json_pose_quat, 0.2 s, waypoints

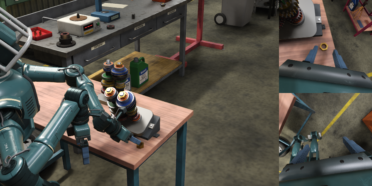R 279 -348 224, -1 0 -100, 0 -100 0, 110. L 536 -115 59, 68 19 -70, 28 -96 0, 50. Base. Camera 150 -1395 985, 27 84 -46, 95 -32 -2
{"right": {"position": [0.279, -0.348, 0.224], "rotation": [0.000, 1.000, 0.000, -0.004], "gripper": 0.110}, "left": {"position": [0.536, -0.115, 0.059], "rotation": [0.052, -0.914, -0.129, -0.381], "gripper": 0.050}, "base": [0.000, 0.000, 0.000]}

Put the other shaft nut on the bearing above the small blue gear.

{"left": {"position": [0.537, -0.113, 0.055]}}
